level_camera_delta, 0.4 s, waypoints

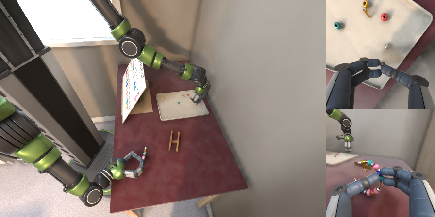R -71 674 251, 96 -4 29, 27 -19 -94, 4, tips 0 -11 129, 12 9 131, -12 11 131. L 238 700 642, -2 100 -2, 85 3 53, 0, tips 0 9 129, 12 -9 131, -12 -5 129. Base. Camera 732, 2 77 64, 100 -2 0

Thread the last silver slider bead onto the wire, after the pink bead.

R500500500500500500496t500504498i500497498m500492494 L491492487499503503500t500498499i500505497m500500500 B500500500
